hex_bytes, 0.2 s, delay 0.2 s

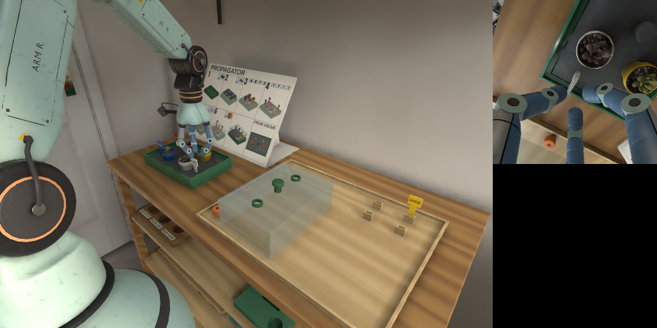R -157 375 745, -3 100 -5, 66 6 75, 20, tips 0 -18 147, 16 9 146, -15 9 147. Base. Camera 474, -1 49 87, 100 3 0

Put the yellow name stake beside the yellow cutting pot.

5E38C37977DF80180ED9C800800800800800800800800800800800800
